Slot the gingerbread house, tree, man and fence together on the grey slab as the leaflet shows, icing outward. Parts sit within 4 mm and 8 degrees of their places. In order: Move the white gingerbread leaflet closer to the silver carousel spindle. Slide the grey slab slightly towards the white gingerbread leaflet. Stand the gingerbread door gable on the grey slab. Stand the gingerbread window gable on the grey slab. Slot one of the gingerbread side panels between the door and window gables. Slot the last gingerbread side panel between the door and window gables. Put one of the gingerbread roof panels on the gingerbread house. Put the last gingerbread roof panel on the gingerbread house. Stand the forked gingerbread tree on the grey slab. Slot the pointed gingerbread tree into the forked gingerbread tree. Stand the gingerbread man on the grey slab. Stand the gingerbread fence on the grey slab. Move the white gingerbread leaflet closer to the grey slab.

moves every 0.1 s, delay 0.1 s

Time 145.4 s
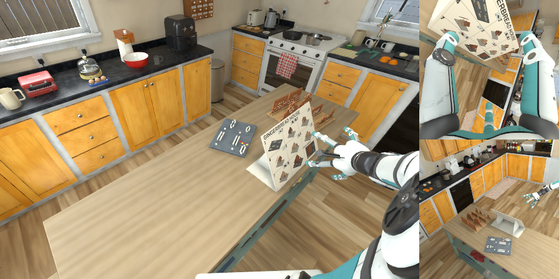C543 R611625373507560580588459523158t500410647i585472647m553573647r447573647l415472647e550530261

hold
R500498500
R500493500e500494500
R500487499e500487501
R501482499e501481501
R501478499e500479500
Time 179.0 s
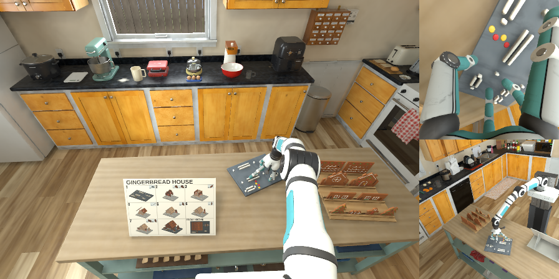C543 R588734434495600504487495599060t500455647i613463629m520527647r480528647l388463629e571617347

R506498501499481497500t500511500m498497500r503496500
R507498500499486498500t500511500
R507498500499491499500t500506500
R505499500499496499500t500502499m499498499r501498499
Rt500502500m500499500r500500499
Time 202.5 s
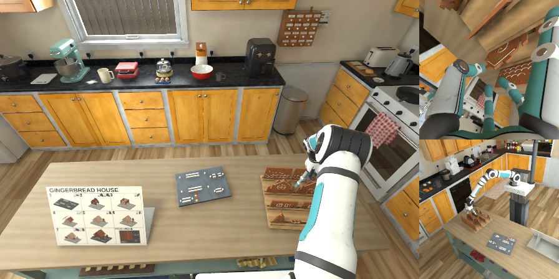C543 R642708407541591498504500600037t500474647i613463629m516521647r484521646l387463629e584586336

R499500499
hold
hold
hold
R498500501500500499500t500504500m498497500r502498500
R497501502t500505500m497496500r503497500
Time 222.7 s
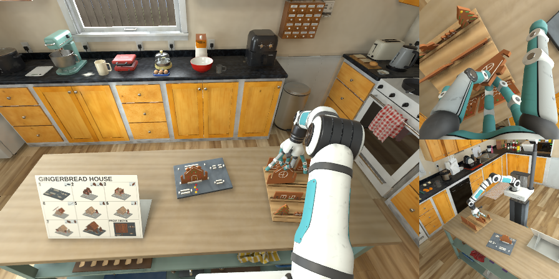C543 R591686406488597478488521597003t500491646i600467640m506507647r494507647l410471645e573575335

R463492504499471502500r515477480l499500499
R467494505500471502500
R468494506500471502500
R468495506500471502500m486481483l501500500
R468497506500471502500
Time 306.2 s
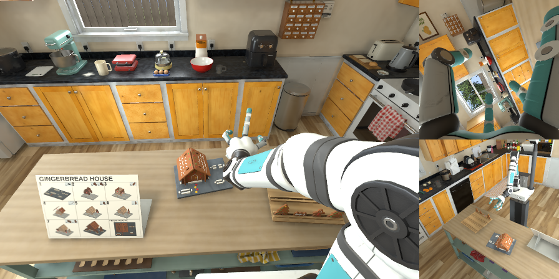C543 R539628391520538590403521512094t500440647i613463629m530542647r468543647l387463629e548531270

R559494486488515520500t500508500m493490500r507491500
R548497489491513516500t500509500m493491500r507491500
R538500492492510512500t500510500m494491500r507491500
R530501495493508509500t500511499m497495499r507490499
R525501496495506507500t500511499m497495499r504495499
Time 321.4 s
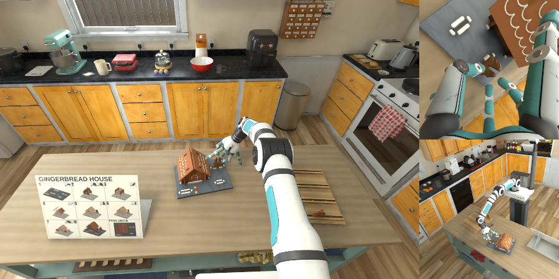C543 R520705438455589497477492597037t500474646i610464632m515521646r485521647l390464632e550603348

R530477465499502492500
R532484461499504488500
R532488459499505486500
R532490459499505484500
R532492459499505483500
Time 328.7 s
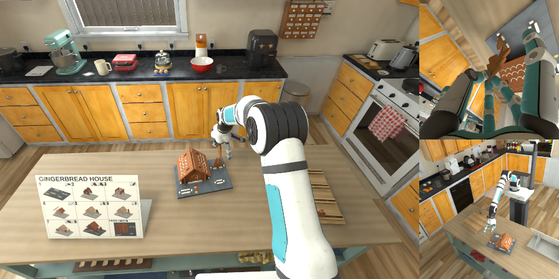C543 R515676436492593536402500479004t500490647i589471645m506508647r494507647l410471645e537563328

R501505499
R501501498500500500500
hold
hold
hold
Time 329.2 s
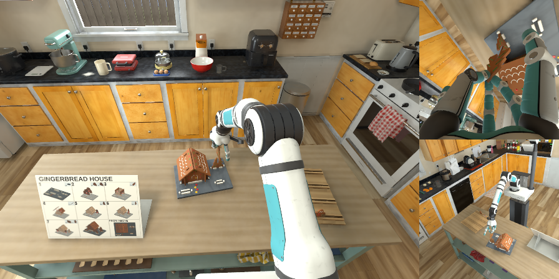C543 R514679436491593537403500477004t500490647i589471645m506508647r494507647l410471645e537565330

R502503499501499501500
R503509499501497501500
R502515498
R501518499
R501518499t501516490m492492494r511486489
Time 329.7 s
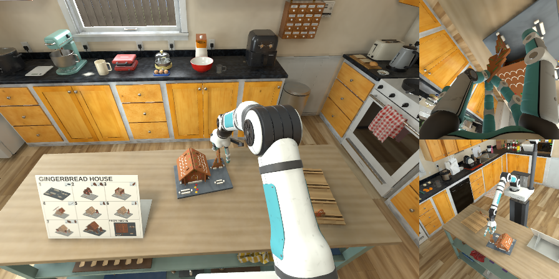C543 R514684436490592537403499475004t500490647i589471645m506508647r494507647l410471645e537566331

R501515499
R501510499
R501506498
hold
R501499499
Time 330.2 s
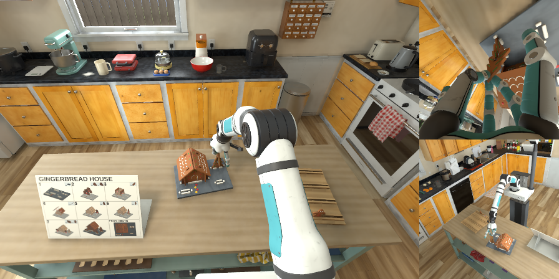C543 R514691436490592537403499475004t500490647i589471645m506508647r494508647l410471645e537570334

hold
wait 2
R501499499500500501500
R502500500501501502500
R502501500t501516490r511485488
R502502499t501516490
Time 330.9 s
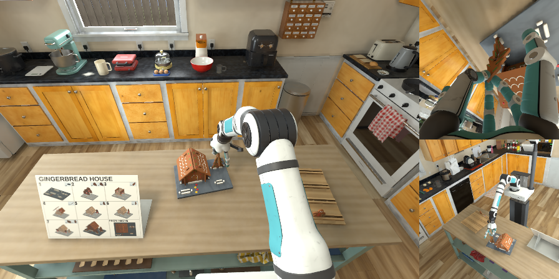C543 R514691437489592538403498476004t500490647i589471645m506508647r494508647l410471645e537570334

R501503499t501516490
R501503499t501516490
R501504499t501516490
R501504499t501516490m491492494
R501504499t502516490
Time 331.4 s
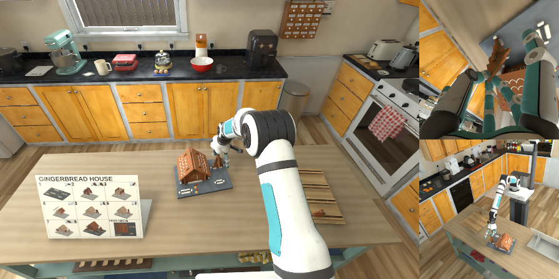C543 R514694437488592538403498476004t500490647i589471645m506508647r494508647l410471645e537572335

R501504499t502516490
R501504498t502516490
R501504498t502516490
R501504499t502516490
R501504499t502516490
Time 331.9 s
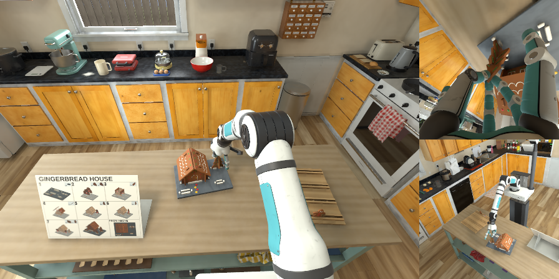C543 R514697436488592538403498476004t500490647i589471645m506508647r494508647l410471645e537573336

R501504499t502516490
R501504499t502516490
R501504499t502516490
R501504499t502516490m491493494
R501504499t502516490r511484488
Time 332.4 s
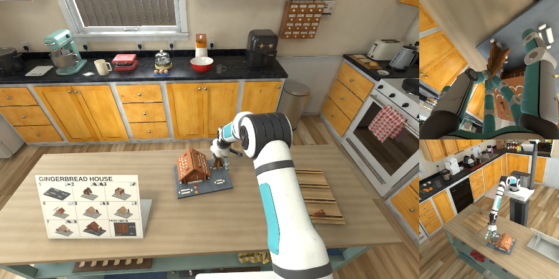C543 R514700436489592538403498476004t500490647i589471645m506508647r494508647l410471645e536575337

R501504499t502516490
R501504499t502516490
R501504499t502515490
R501504499t502515490
R502505498t502516490m492493494r511485488
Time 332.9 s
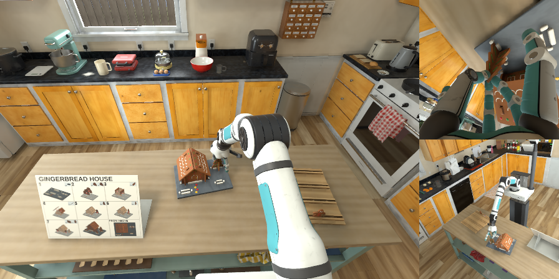C543 R514702437488592538403498475004t500490646i589471645m506508647r494508647l410471645e536577338

R501499499t502516490m493494495
Rt502516490m494494495
Rt502515490m493493494r512484487
Rt502515490m492488491r510485488
Rt502515490
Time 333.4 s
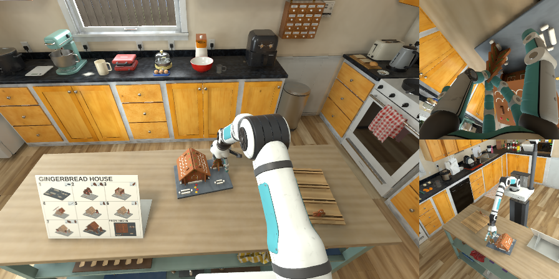C543 R514702437488592538403498476004t500491646i589471645m506509647r494508647l410471645e536577338

Rt502515490m491489491r511485488
Rt502513492m492491493r509487490
R502499498t501506497m497496497r504494496
Rt500499500m501500500r500501500
Rm501500500
Rm501501500r500501500
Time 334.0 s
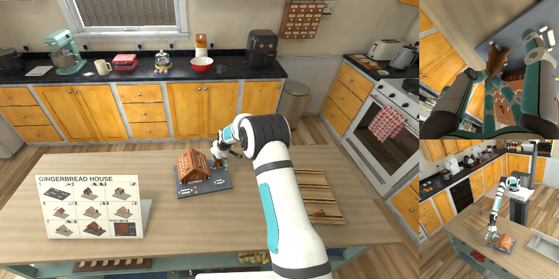C543 R514702436488592538403498476007t500489647i589471645m507509647r493509648l410471645e536577338

Rt500500499
Rt500498500m501502500r499501500
Rt500494499i505498497m504505499r496505499l495498497
Rt500491500i513496492m506509500r495507499l488496493
Rt500489500i516495490m506509500r494509499l487496492
Rt500489500i515495490m506509500r493510500l485495490
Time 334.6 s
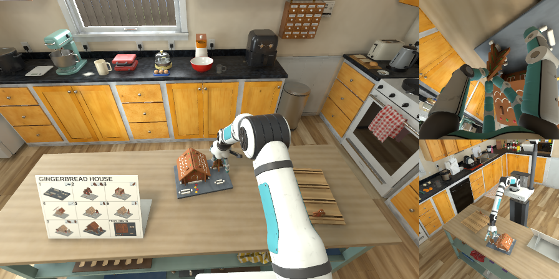C543 R514702436488592538403498476018t500483646i594469642m510513646r490513647l406469642e536577338

Rt500489500i511496492m506509500r493510500l488496491
Rt500492500i507498494m505507500r494508500l491497493
hold
hold
hold
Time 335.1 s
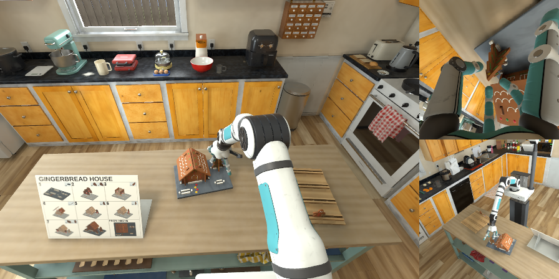C543 R514702436488592538403498476047t500468646i610464632m518525646r481525646l388464630e536577338

R501498499i502499498
R501492499i505498496
R501484499
R507479493499501500500
R515478486499503500500
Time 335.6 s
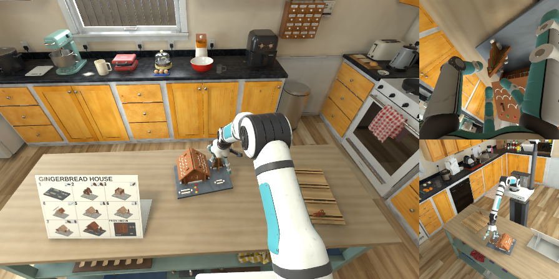C543 R514699436488592538403498476049t500467646i611464631m519526646r481526646l387463629e536575336

R525484477498505500500
R533490470497507499500
R539494467497509499500
R542496468498512499500
R543497469499514499500
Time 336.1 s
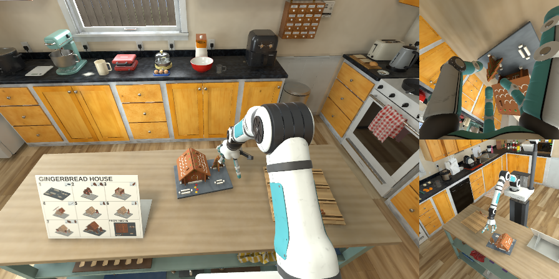C543 R529692424493593536401498487049t500467646i613463629m519526646r481526646l387463629e542562329

R544496471501515500500
R545495472502517501500
R546496472503518501500
R545497471504518502500
R544497470504518504500
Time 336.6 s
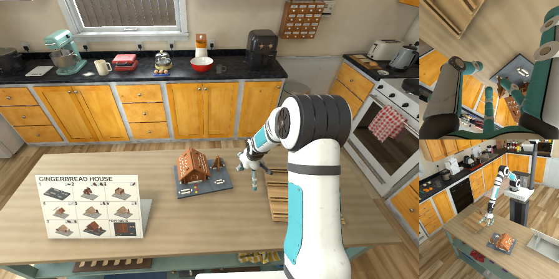C543 R553690409504592539401497517049t500467646i613463629m519526646r481526646l387463629e551553321

R545497470504519505500
R545498470504519506500
R540498472504517506500
R534499475504516506500
R535499474504517508500
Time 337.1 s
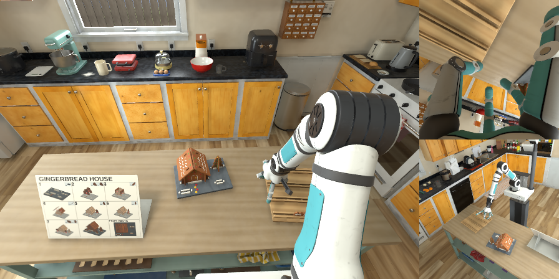C543 R576690393509589544414485548049t500467646i613463629m519526646r481526646l387463629e561547313

R540500470505519511500
R543501467505521513500
R545504464505524515500
R542505466506524516500
R539506469505523516500
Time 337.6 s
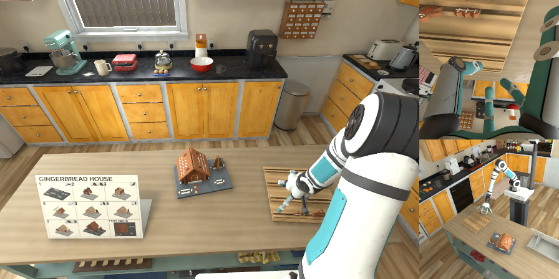C543 R598691378508587548443464574049t500467646i613463629m519526646r481526646l387463629e573545306

R539509470504522516500
R539511472504522515500
R539515474503520513500
R539519478502516511500
R531523486501511507500
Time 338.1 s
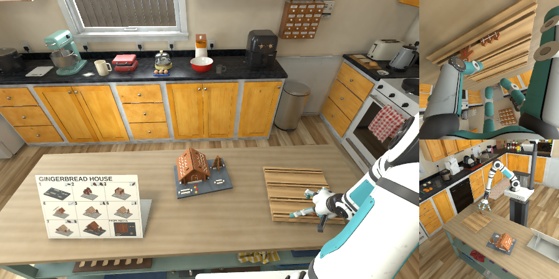C543 R619697363503585553490447584049t500467646i613463629m519526646r481526646l387463629e589550301

R522525495500506504500
R511522501499503502500
R504518503499501501500
R500510501
hold
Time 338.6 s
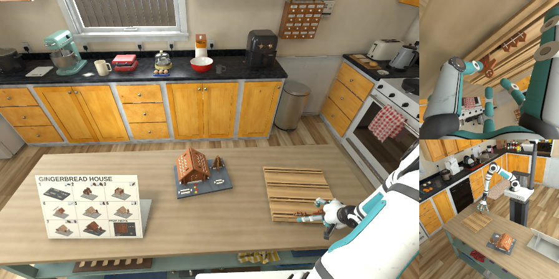C543 R630709360502585553504447585049t500467646i613463629m519526646r481526646l387463629e601561304

R499499499
hold
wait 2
R499499500
R498499500
hold
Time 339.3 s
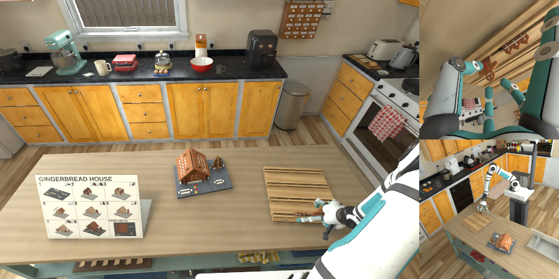C543 R630710360502585553504447585049t500467646i613463629m519526646r481526646l387463629e602561305

hold
Rt500506500i502499497m503504500r497505500l497499497
Rt500506501
Rt500507500i501500499m503504500r497505500
Rt500507500i498501502m504505500r496505500l497499497
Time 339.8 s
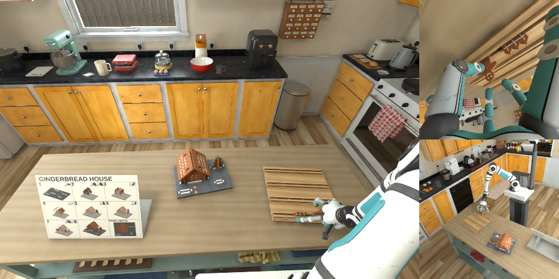C543 R630710361502585553504447585051t500473647i613463628m521529646r478530646l385463627e602561305

Rt500507500m504505500
Rt500507500l497499497
Rt500507499
Rt500507499l498499498
Rt500507499
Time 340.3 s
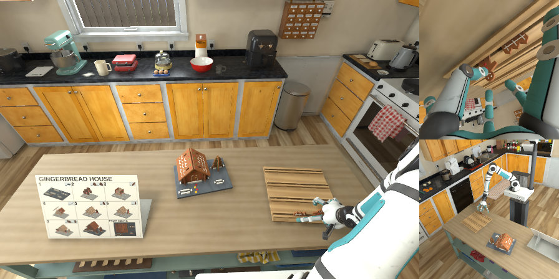C543 R630710361502585553504447585052t500484646i612464629m525534646r475534646l383462624e602561305

Rt500507499
Rt500507498l501500500
Rt500508497l501501501
R499500499t500508497l502501502
R500505499l502501502
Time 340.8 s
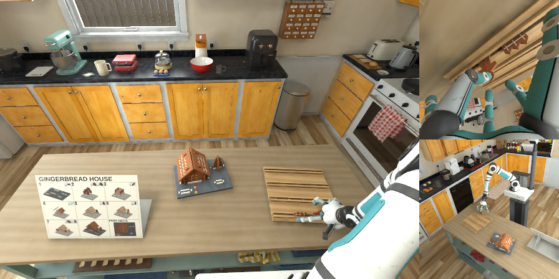C543 R630710361502585553504447585044t500495643i612464629m525534646r475534646l385462626e602561305

R500512500
R500516500
R500516500l502501501
R500513499
R500509499l501500501
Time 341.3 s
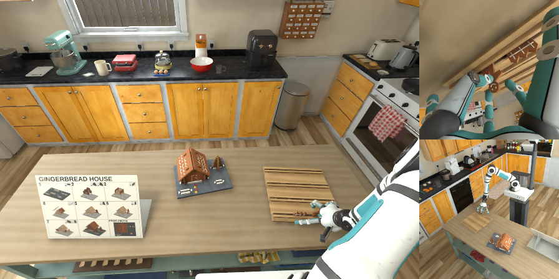C543 R630718361502585553504447585041t500499642i612464629m525534646r475534646l388464629e605567308

R499505500
R499502500
hold
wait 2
Rt500513489m498497501r502497501
hold
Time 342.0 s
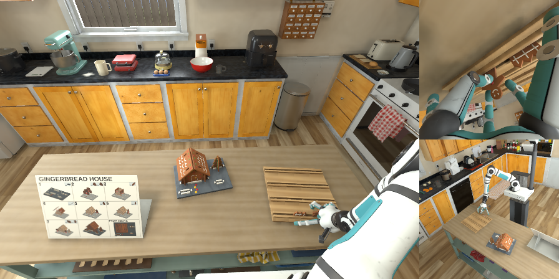C543 R630720361502585553504447585041t500499642i612464629m525534646r475534646l388463629e606569309

Rm498497501r502497501
Rm498497501r502497501
Rm498497501r503497501
Rm498497501
Rm498497501r502497501
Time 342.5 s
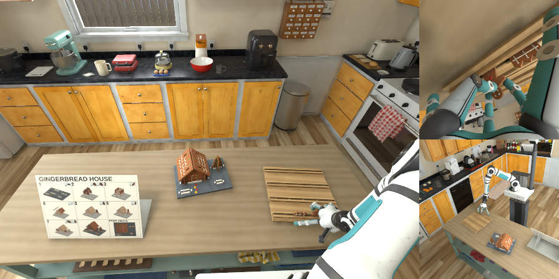C543 R630720361502585553504447585042t500512631i612464629m522530648r478530648l388463629e606569309

Rm498497501r502497501
Rm497496501r502497501
Rm497496500r503496500
Rm496495499r504495499
Rm496494498r504494498
Rt500500501m495494497r504494498
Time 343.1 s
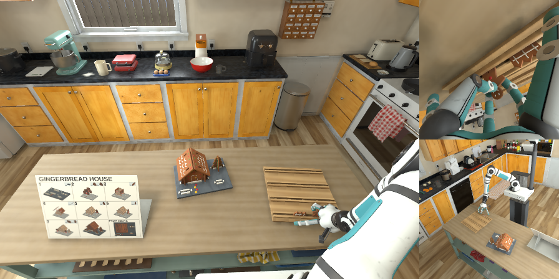C543 R630720361502585553504447585034t500512631i612464629m518525649r482525649l388463629e606569309

Rt500499502m495493497r504494498
Rm496494498
Rt500499502
R499500500m497494498
R499499500r503495498
R499493499
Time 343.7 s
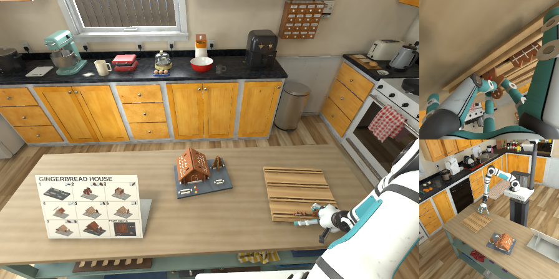C543 R630720361502585553504447585031t500511633i612464629m517524649r483524649l388463629e606569309

R499485500
R497477508
R492474517
R481475523501499500500
R470477526501498500500
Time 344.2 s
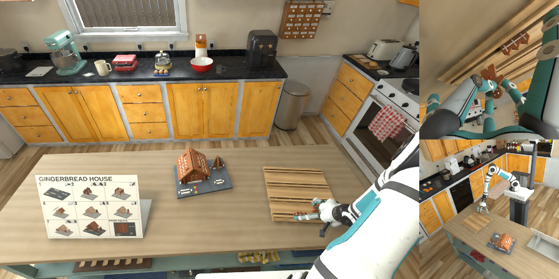C543 R628711365502585553504447585030t500511634i612464629m517523649r483524649l388463629e601563308

R462480526500497500500
R457484524500496500500
R454489521500496500500
R453492521500496500500
R452494519501496500500
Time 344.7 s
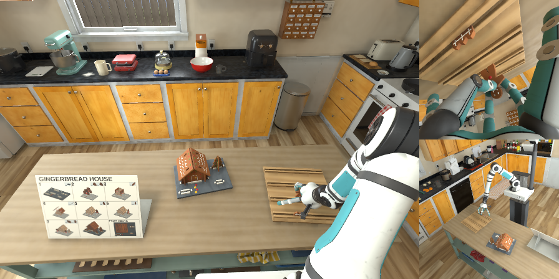C543 R607702378499585553499447585030t500511634i612464629m517523649r483524649l388463629e585555312

R452495518501496500500
R452496517500496500500
R452498517500496501500
R451499517501496501500
R451500516501496500500
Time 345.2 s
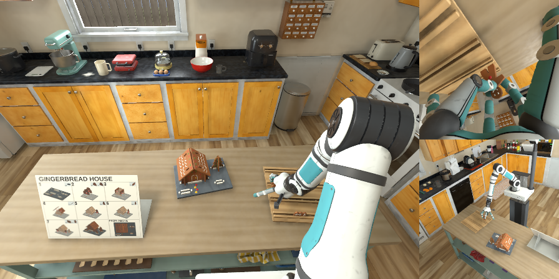C543 R581700389496585553493447585030t500511634i612464629m517523649r483524649l388463629e570553318

R451501515500496500500
R451502515500496500500
R452503515500495501500
R452504515500495501500
R451505514501496500500
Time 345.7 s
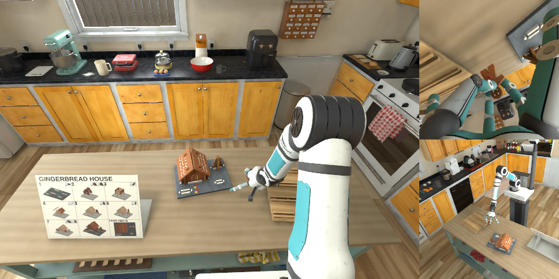C543 R553701397492585552486447584030t500511634i612464629m517523649r483524649l388463629e556555323

R451506513501496500500
R453507513
R455509513500498501500
R462512510500498501500
R471514507
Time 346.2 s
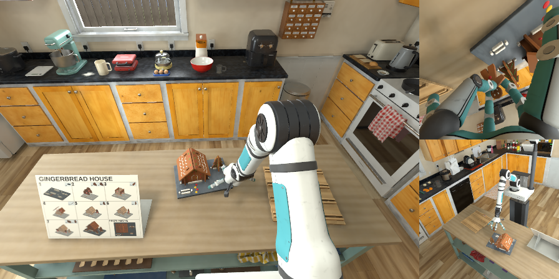C543 R527706405489585552482447583030t500511634i612464629m517523649r483524649l388463629e541561328

R482514504
R491513501
R498508500
hold
hold
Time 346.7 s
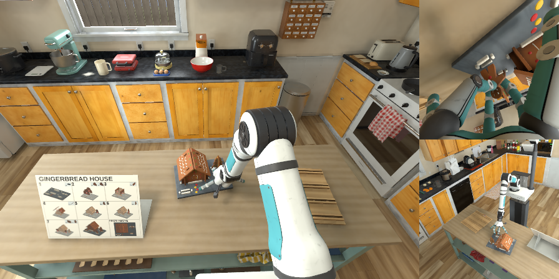C543 R517713407488585552481447583030t500511634i612464629m517523649r483524649l388463629e535568332

hold
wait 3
R502499499
hold
hold
hold
